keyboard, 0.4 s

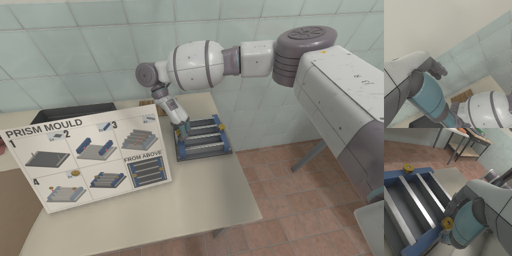R -54 498 418, 0 100 0, 63 -1 -78, 35, tips 21 30 153, 29 85 154, 6 85 154. L -36 -14 463, 0 100 0, 20 0 -98, 119, tips 22 14 152, 30 -130 154, 6 -130 154. Base. Head -11 49. Camera 574, 0 75 66, 100 0 0

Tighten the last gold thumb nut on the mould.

R> x12 thumb 0 3 0 index 0 -6 0 middle 0 -5 0
